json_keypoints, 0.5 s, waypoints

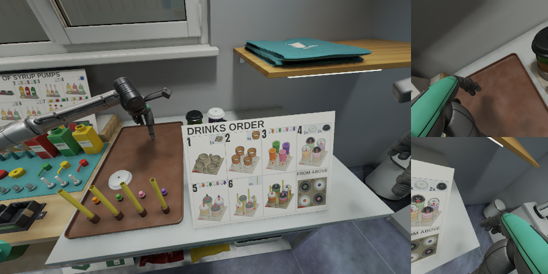R 426 -284 235, 0 0 -100, 89 -46 0, 96, tips 15 -12 123, 21 106 124, 4 106 125, -13 107 122, -28 104 102. L 554 377 134, 0 -1 -100, -81 -59 0, 91, tips 15 6 124, 24 -100 125, 7 -100 125, -10 -40 66, -22 -39 59. Base. Camera 152 24 484, 73 23 -64, 27 -96 -4
{"right": {"points": [426.1, -284.0, 354.9, 374.4, -257.7, 234.9, 477.6, -310.7, 234.9], "thumb": [15.0, -12.0, 123.1], "index": [21.1, 105.6, 124.2], "middle": [4.0, 106.3, 125.3], "ring": [-12.5, 106.7, 121.6], "little": [-28.1, 104.4, 102.2]}, "left": {"points": [553.9, 377.7, 254.0, 509.0, 344.4, 134.1, 599.2, 409.7, 133.9], "thumb": [15.3, 6.4, 124.2], "index": [24.2, -100.2, 125.3], "middle": [6.6, -99.8, 125.2], "ring": [-9.9, -40.4, 66.2], "little": [-21.7, -38.6, 59.4]}, "base": [0.0, 0.0, 0.000]}

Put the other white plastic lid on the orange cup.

{"left": {"points": [454.2, 424.3, 210.5, 434.6, 372.4, 90.3, 474.2, 477.0, 90.7], "thumb": [15.2, 6.5, 124.2], "middle": [6.6, -100.0, 125.2], "ring": [-9.9, -40.0, 65.7], "little": [-21.5, -38.6, 59.4]}, "base": [0.2, -0.1, 0.000]}
